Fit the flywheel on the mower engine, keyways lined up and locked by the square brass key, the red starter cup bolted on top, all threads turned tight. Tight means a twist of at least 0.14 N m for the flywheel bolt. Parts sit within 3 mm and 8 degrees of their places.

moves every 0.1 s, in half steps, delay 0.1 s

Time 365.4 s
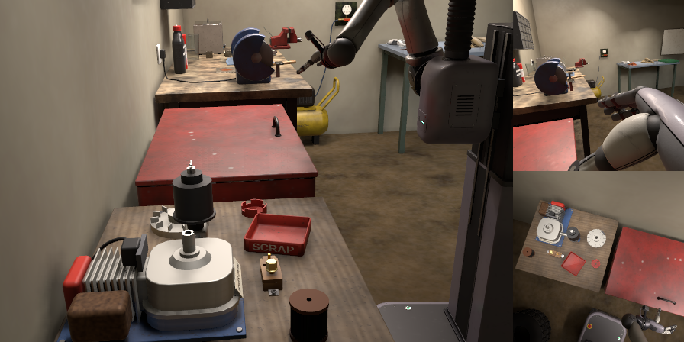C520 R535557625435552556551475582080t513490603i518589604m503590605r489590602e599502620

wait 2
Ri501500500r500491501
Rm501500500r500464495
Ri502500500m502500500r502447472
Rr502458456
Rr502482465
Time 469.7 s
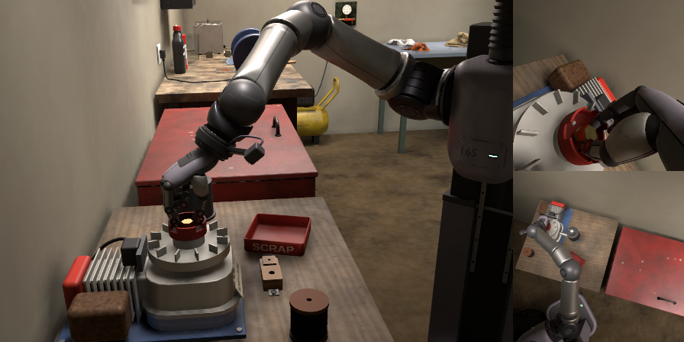C520 R471586429500600500403500475008t512525605i513554605m506538559r492535551e524519501

Rt498498499i503502499
Rt491501500i508500500
Rt488504500i511497500
Rt490505500i510496500
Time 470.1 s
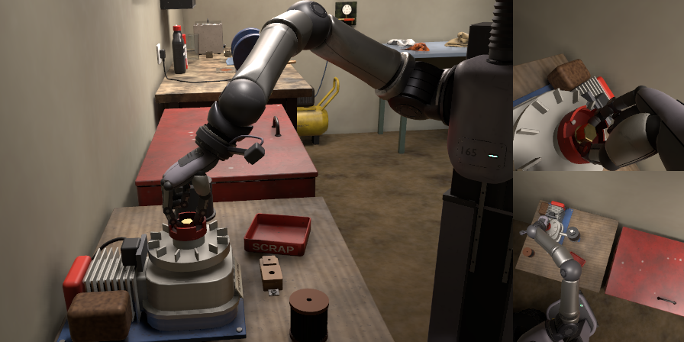C520 R472586429500600500403500475008t505525605i520554605m506538559r492535551e524519501

Rt497507499i503494499
Rt505510499i497490498
Rt510512498i494487496
Rt511508499i494490497
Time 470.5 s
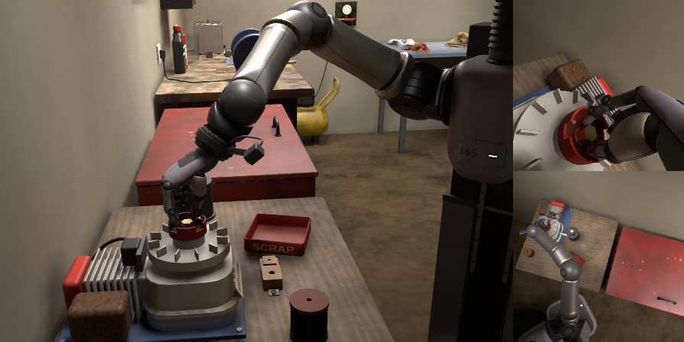C520 R471586429500600500403500475000t503532604i523548605m506538559r492535551e524519501

hold
Rt510507499
Rt510507498i496490496
Rt511508497i496489495
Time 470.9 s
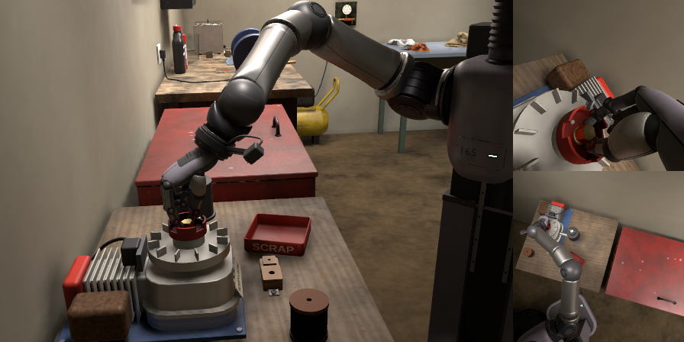C520 R471586429500600500403500475000t504532604i520550606m506538559r492535551e524519501

Ri496489495
Rt512508497i497489495
Rt512509497i498489496
hold
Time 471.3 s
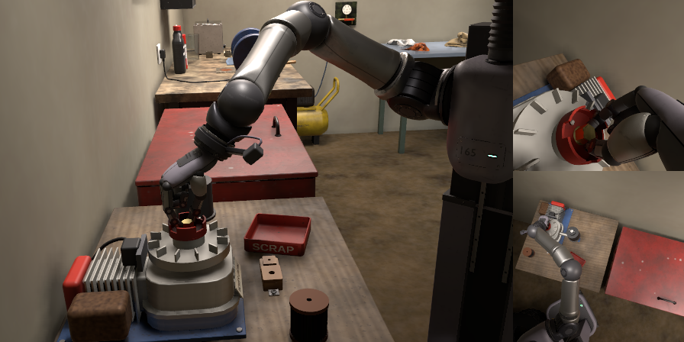C520 R471586429500600501403500475000t505531603i515550605m506538559r492535551e524519501

Rt509508497
Rt509502499i499495498
Rt509494501i498503500
Rt509492502i498506500
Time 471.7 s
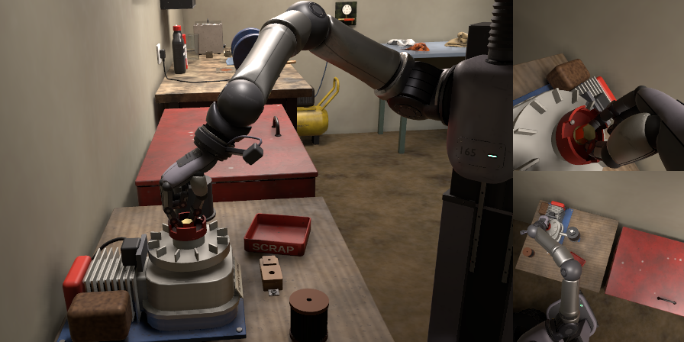C520 R471586429500600501403500475002t506530603i513551605m506538559r492535551e524520501

hold
hold
Rt500498500i500501500
Ri501500500
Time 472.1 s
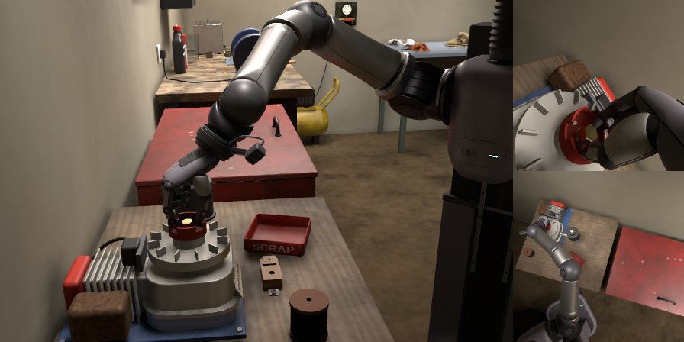C520 R472586428500600500403500475011t514523604i513556605m506538559r492535551e524519501

Rt499500500i500501500
Rt499499500m500499503r500499503
Rr500499504
hold
R502498501500490500500
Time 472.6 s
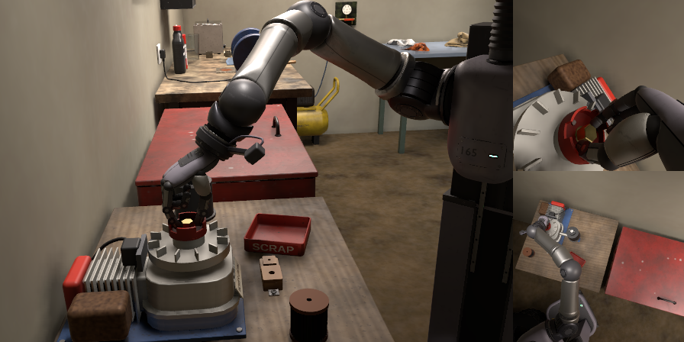C520 R472586429500600500403500475010t513523604i513555605m506537561r492534554e524519501

R502498501500480500500
R501498498500470500500i499501501
R501498498500466500500
R501498498498464499500t499498501i500501501
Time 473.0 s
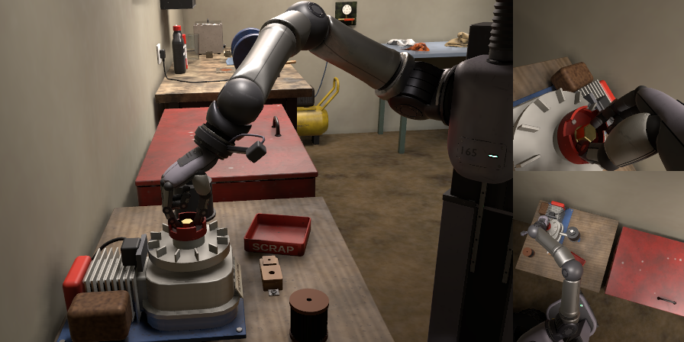C520 R471585429500600500406500465011t513523604i512556605m506537562r492534555e523520504

R503500499498466499500t500499500i500501500
R503500499500474500500
R503500499500484500500
Rt499500500
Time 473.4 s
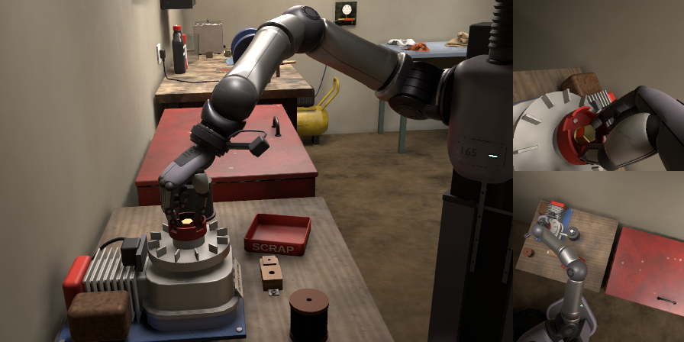C520 R471585429500600500414500449011t513522604i512556605m506537562r492534555e521522508

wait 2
Rt501500500i500502500
hold
Rt500502500i500498500
Rt500504500i500496500
Ri500495500
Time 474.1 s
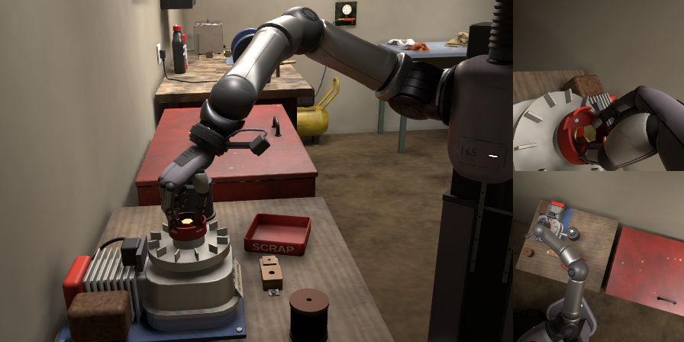C520 R471585428500600500415500448010t513523604i513555605m506537562r492534555e521523508

Rt500504500i501495500
Rt500499500i501495500
Rt501508498i502492497
Rt502518493i503482492m500500498r500500498
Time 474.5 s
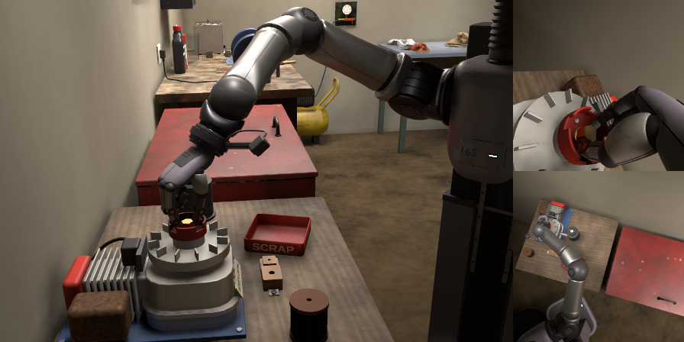C520 R471586428500600500415500448006t513525604i513551606m506537562r492534555e521523508

Rt503528488i505474487m500500497
Ri505475488r500500498
Rm500500497r500500498
Rr500500498
Ri505475487m500500497r500500498
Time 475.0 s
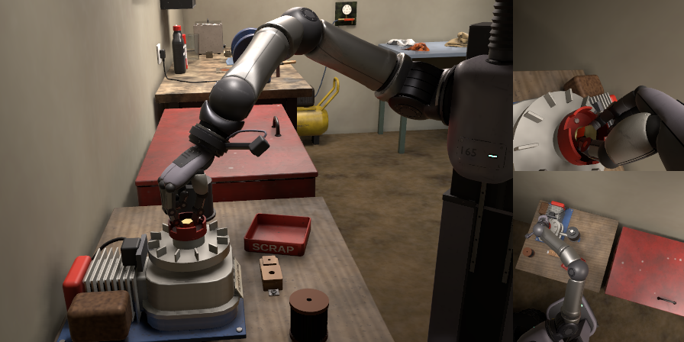C520 R471586428500600500415500448004t513527604i513550605m506537557r492534552e521523508

hold
Rm500500498r500500498
Rm500500498r500500498
R503496499500504500500
R503496499500514500500m500500498r500501498
R503496499500526500500
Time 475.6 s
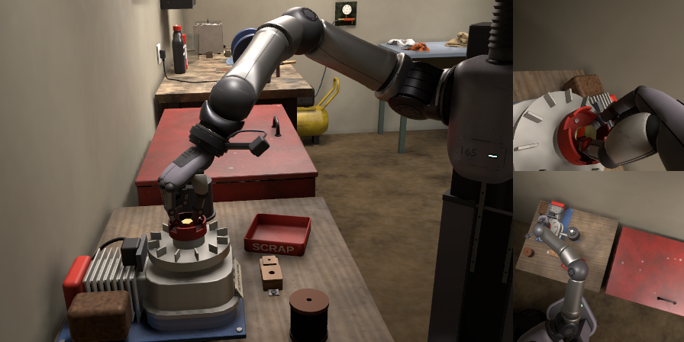C520 R471586428500600500414500449004t513527604i513550605m506537554r492534549e521522507

R503496499500534500500
R503496499500536500500
R502496501499532502500t505526489m500501499r500501499
R502496501499528502500
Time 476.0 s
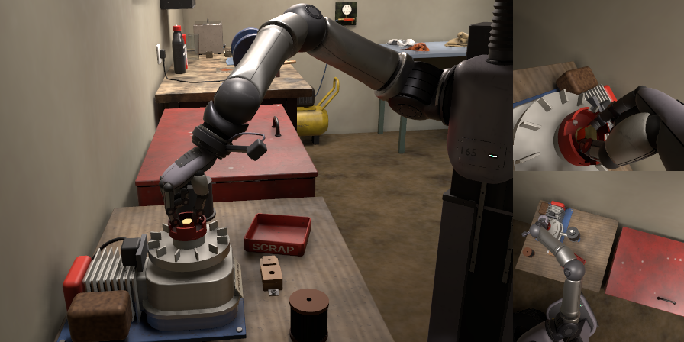C520 R471586428500600500406500466004t510527604i514550605m506538553r492535548e523520503

R502496501499524502500
R502496501500522500500
R502496501500522500500t508526488i504476488
R504496501500524500500
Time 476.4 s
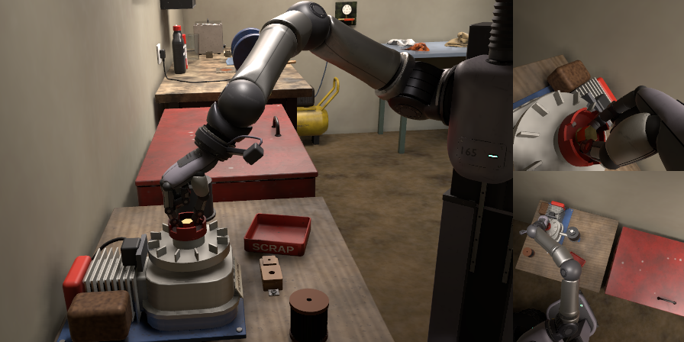C520 R471586428500600499402500478004t509527604i514549605m506538552r492536547e524520501

R504496501502524501500
R504496501502524501500
R504496501500522500500t511526489
R504496501500522500500
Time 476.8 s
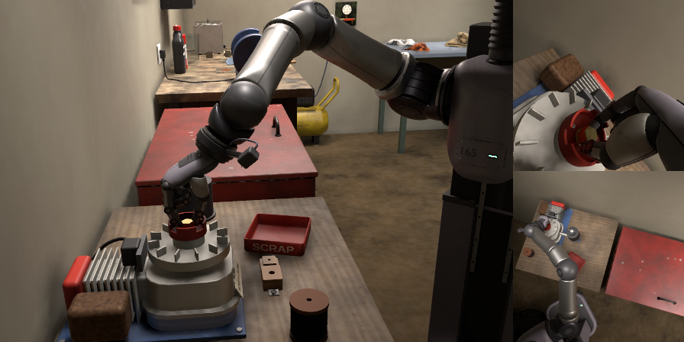C520 R471586428500600500400500491004t508527603i514549605m506538552r492536547e525519497

R504496501500522500500
R504496501500524500500t513527488
R504496501500524500500
R504496501500524500500
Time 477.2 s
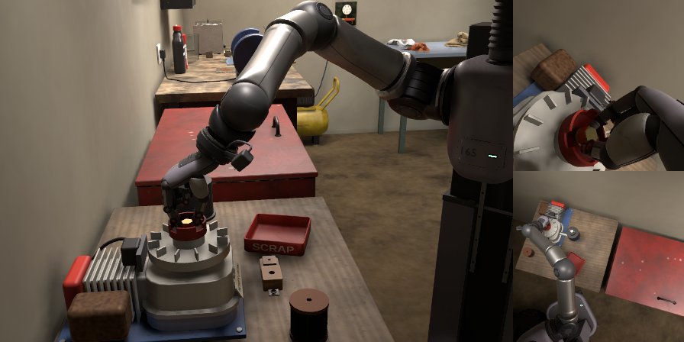C520 R471586428500600500400500503004t508527603i514549605m506538552r492536547e526519494

R504496501500524500500
R504496501500524500500
R504496501500524500500t514527488
R504496501502522501500
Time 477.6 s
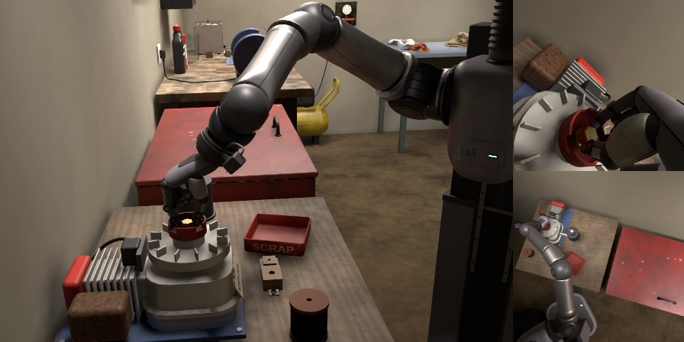C520 R471586428500600499401500516004t508527603i515549605m506538552r492536547e526520491

R504496501500522500500
R504496501500524500500t516527487
R504496500500524500500
R504496500500522500500
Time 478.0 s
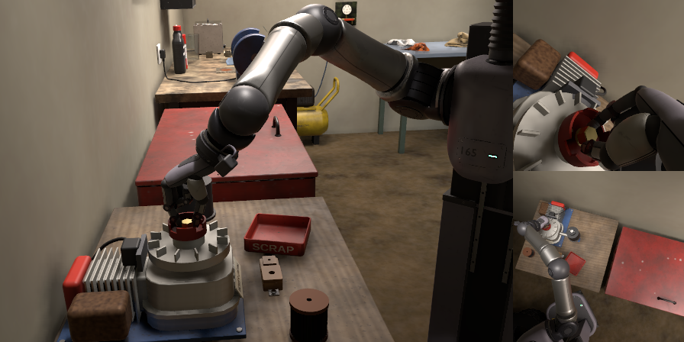C520 R471586428500600500404500528004t508527603i515549605m506538552r492536547e527521488

hold
hold
Rt518528487
hold
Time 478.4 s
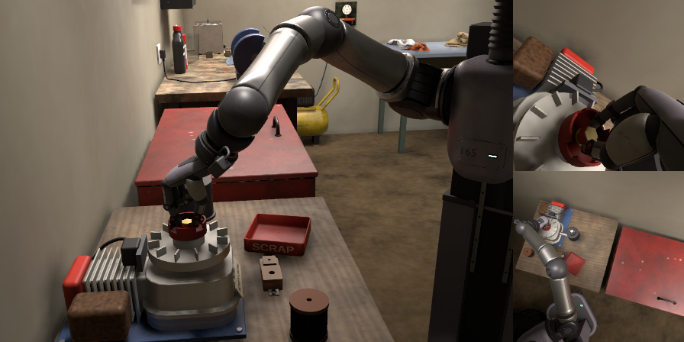C520 R471586428500600499406500533004t508527603i515549605m506538552r492536547e528521486

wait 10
Rt510514495i501488495
Rt500499500i500499500
Rt500498500i500501500
Rt501497500i500502500
Rt501498500i500502500
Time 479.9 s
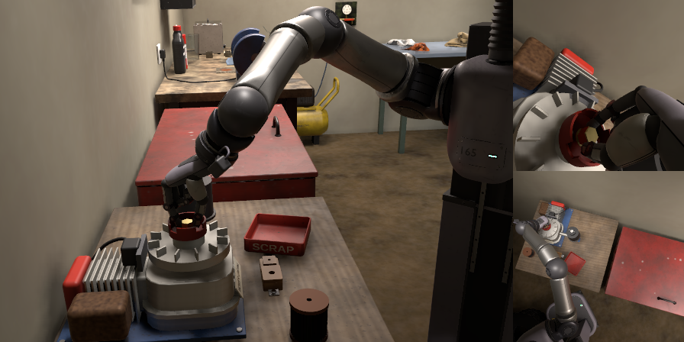C520 R471586428500600499406500533007t507525604i515552605m506538552r492536547e528521486

hold
hold
R502498501
Ri499500499
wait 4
Ri500501500
Ri501501500
R501498503
hold
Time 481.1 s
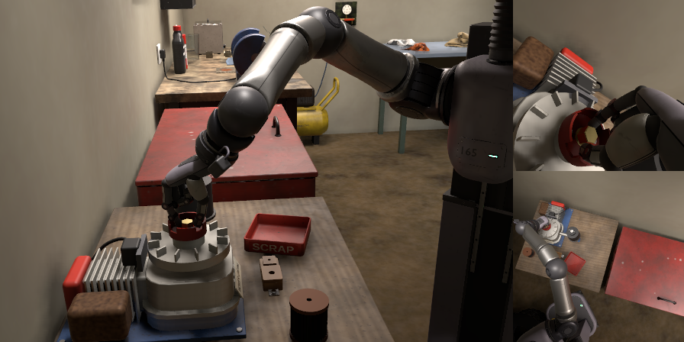C520 R471586428500600500406500534009t508524604i515553604m506538552r492536547e528522486

Ri500501501
hold
R502498501
hold
R504494501t505500501i498503501m499499507r500498506
R507468505497500501500t504492503i497510502
R512440509492500504500t503477502i497525501m500500506
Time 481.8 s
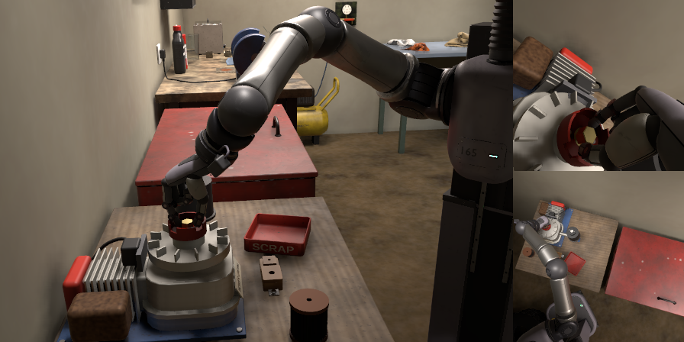C520 R471585429500600499406500534013t511521605i514557606m505537558r492534551e528521487

R523420517480500508500t502469499i499531498m500501503r500500504
R536416528470500512500t501471496i500529496m500500502
R546420536461502513500t501485497i501514497m500499503r500500502
R551426540458500514500m500499502
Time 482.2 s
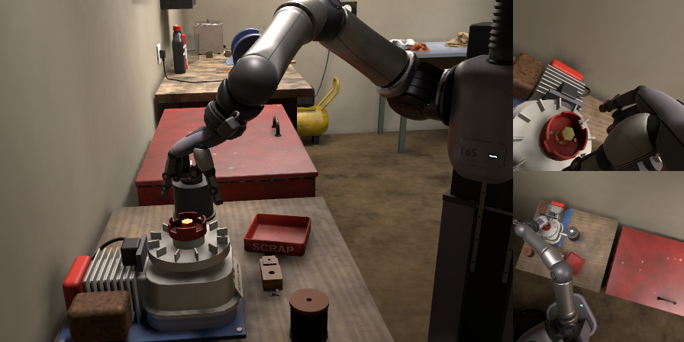C520 R475572432495599486406500534060t513490603i513589604m505537561r492534555e529512499

R552432538458500514500t500499500e523454611
R551438536458500514500
R546446532463500514500i500499500
R539456527469500510500
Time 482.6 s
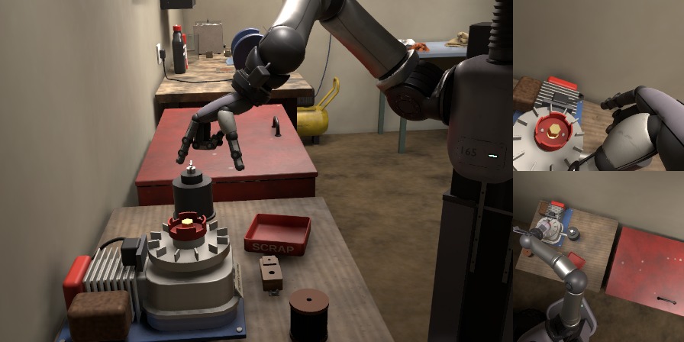C520 R483562437487592464406500534061t513489603i513589604m505537562r492534555e533506516

R525470518480500508500
hold
hold
hold
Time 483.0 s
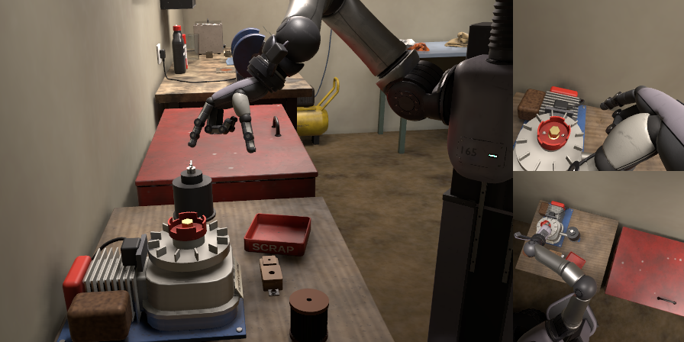C520 R485558439484588456406500534060t513489603i513589604m505537562r492534555e534505522

hold
hold
hold
hold
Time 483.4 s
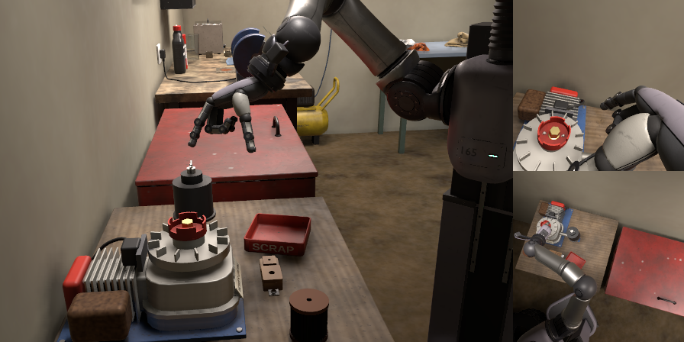C520 R485558439484588456406500534060t513489603i513589604m505537562r492534555e534505522

hold
hold
hold
hold
